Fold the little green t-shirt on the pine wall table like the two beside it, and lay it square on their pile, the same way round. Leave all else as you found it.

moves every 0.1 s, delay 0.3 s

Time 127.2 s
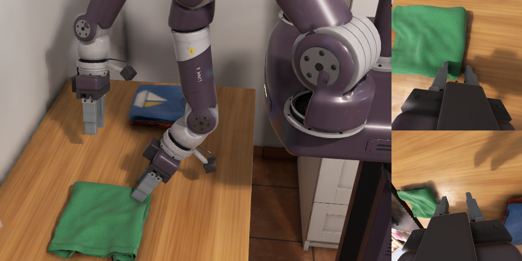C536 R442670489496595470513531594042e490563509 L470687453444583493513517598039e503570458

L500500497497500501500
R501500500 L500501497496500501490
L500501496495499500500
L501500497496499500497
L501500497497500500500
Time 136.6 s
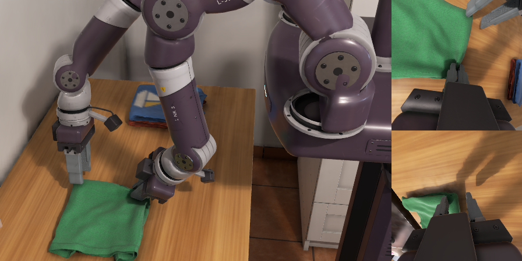C536 R438680459498599485512515598042e490579486 L469684449449579535512466593007e494570430

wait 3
R501499501
hold
hold
R501499501
hold
hold
R501501500
R501503500
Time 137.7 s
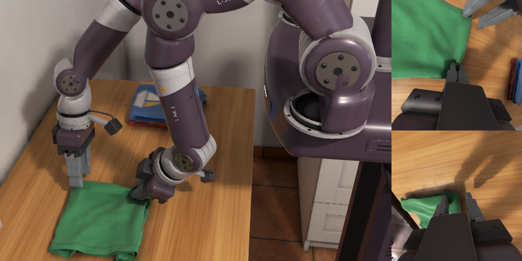C536 R438680459498599485512515598042e490580486 L470684449449579535512466593007e494570430

R501506500
R502507500501500500500
R502507500
R502507500
R501506501
R501505501
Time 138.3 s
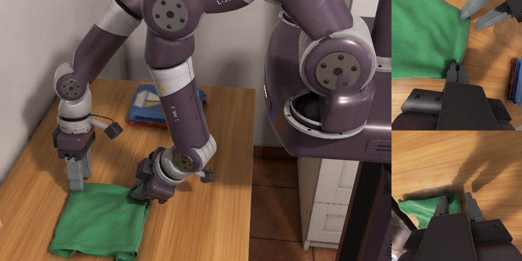C536 R438683458498599486513514598042e490583485 L469684449449579535512466593007e494570430

hold
hold
hold
hold
R501500500
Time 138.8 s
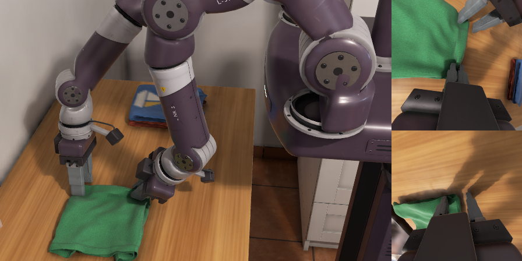C536 R438686458498599486513514598042e490585485 L470684449449579535512466593007e494570430

R501501500
hold
R501500501
R501501501
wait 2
R501501501
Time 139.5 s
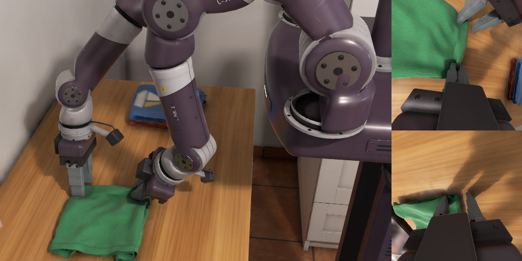C536 R438686458498599486512515598042e490586485 L470684449449579535512466593007e494570430

hold
hold
R502501500
R502502500
hold
R501501501
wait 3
R502501501501500500500
hold
hold
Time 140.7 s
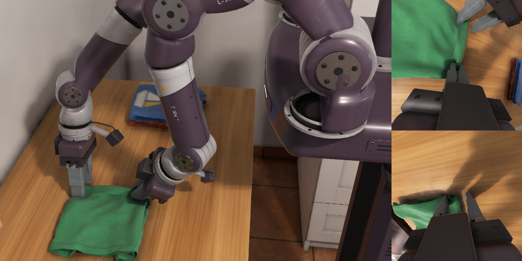C536 R438687458498599485512515598042e490586485 L470684449449579535512466593007e494570430

R501502501500500500500
R501502501499500500500
R501502501499500500500
hold
R502501500499500500500
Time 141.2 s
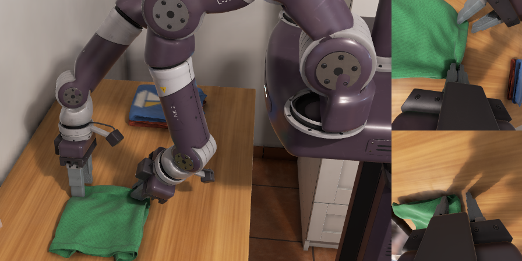C536 R438687458498599485512515598042e490586486 L470684449449579535512466593007e494570430

R502501499
R501502498499500501495
R501501497498500501500
R501501497497500500491
R501501497497500500500
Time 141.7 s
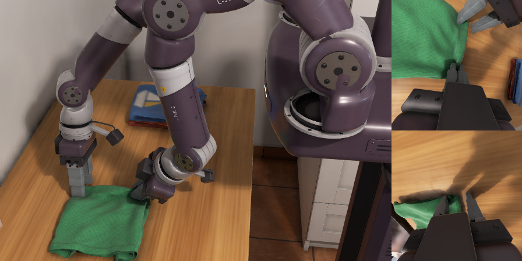C536 R438687458498598483512517598041e490586486 L470684449449579535512466593007e494570430

R501502498496500501495
R501501498496500501500
R501501498495500500492
R501501498495501500500
R501502498496501501495
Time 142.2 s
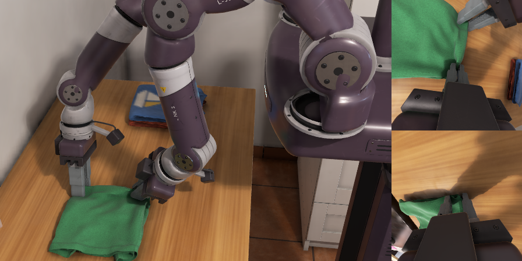C536 R438687456497597476512524596027e489586487 L470684449449579535512466593007e494570430

R501501497
R501501498499500500493
R501501498
R502502499500500500494
hold
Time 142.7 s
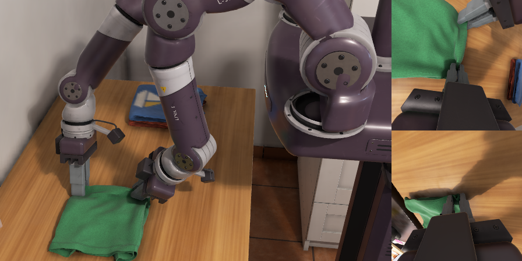C536 R438686455496595470512531594013e489586489 L470684449449579535512466593007e494570430

hold
R502502500
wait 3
R503502501
hold
hold
R502502500
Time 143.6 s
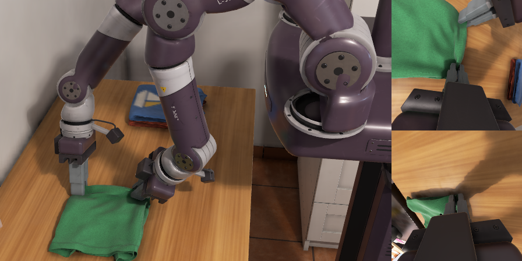C536 R438686454496595469512531594009e489586488 L470684449449579535512466593007e494570430

hold
hold
hold
hold
hold
hold
R502501501
hold
R502502500
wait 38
R502497500 L501495501
R503492499 L501490501
R502488499 L501487501500501499500
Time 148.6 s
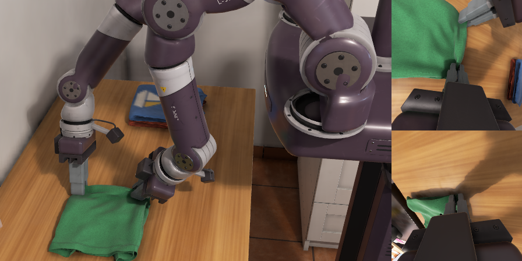C536 R438686454496595470512531594008e489586488 L470684449449579535512466593007e494570430

R501486500 L501485501
R501483500501500500500 L500483500
R501481500 L501482500
R501480500500501500500 L501480500
R501479500500501500500 L501479500501501501500
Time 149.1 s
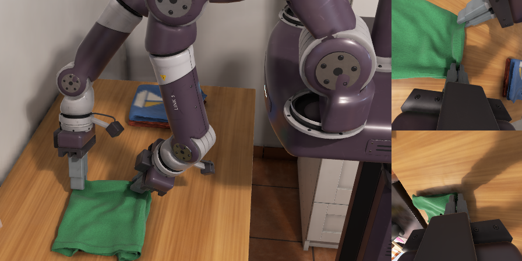C536 R438680454496595470512530595007e490580488 L470677449450579535512466593007e496562429

R501477501501501500500 L501478500
R502477501501501500500 L501478499500502500500
R502477501500502500500 L501478500
R502477501 L501478500500502500500
R502477502501502499500 L501477501500502500500
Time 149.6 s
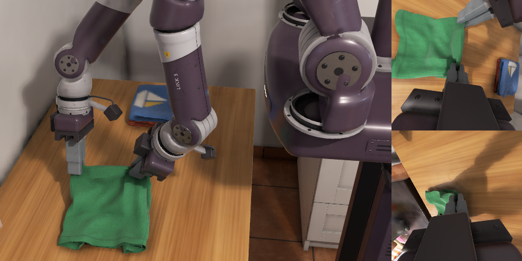C536 R438669454495596471514529595007e491570488 L470666448451579537514466593007e500551427

R503478503501502499500 L502478501500502500500
R503478504500503500500 L502478501500503500500
R503477505500504500500 L502478502500504500500
R504478507501505500500 L503478503500505500500
R505479509501505500500 L503479504500506500500
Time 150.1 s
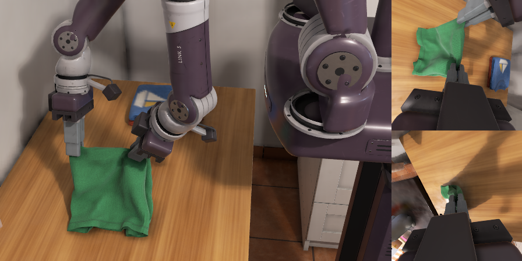C536 R439657455494596472518528594007e494559489 L471654448452579538518466592007e506540425

R505480510501505499500 L503480504500506500500
R505480511501506499500 L503481504500507500500
R506481511500507500500 L504482505500507499500
R506482511500507500500 L504482506500507500500
R506483512501507500500 L504484506500507500500
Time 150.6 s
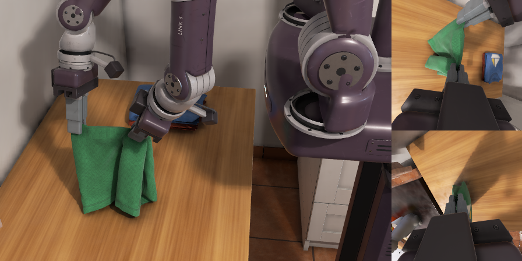C536 R441646460492596474527527592007e498549492 L472643449457579543527466590007e512530424

R506485512501506499500 L504486505500507499500
R506486511500506499500 L503487505500507499500
R506487511500506500500 L503488505500507500500
R506489511501506500500 L503489505500506500500
R506490509501505500500 L504490504500505500500
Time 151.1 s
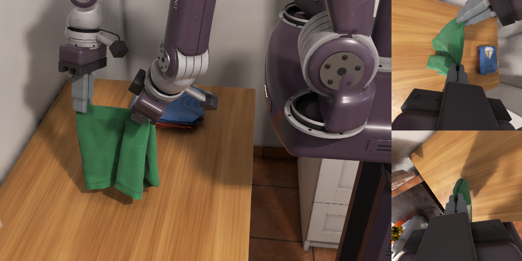C536 R444638465489596476539526588007e503540495 L473635452463580547538467586007e516523423

R505492507501504500500 L503492504500505500500
R504494507500504499500 L502494503500504500500
R502496504 L502496502
hold
L501499501
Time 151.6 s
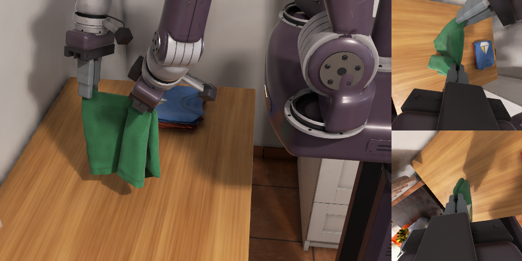C536 R447633470487597478547526585007e506535497 L474631454467580550546467583007e518520423

hold
hold
R501499501
hold
hold
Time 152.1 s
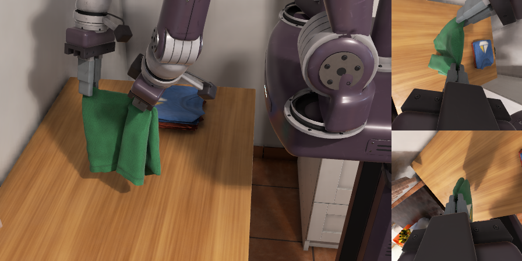C536 R447633470488597478547525584007e506535497 L474630454468580550546467582007e518520423

hold
hold
hold
hold
hold
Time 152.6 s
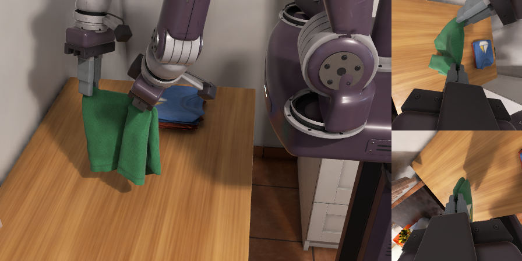C536 R447633470488597478547525584007e506535498 L474630454468580550546467582007e518520423

hold
hold
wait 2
R503496505500502500500 L503498503499503501500
R504493510500504500500 L505496505499505501500
R506492513501505500500 L506495507498505501500
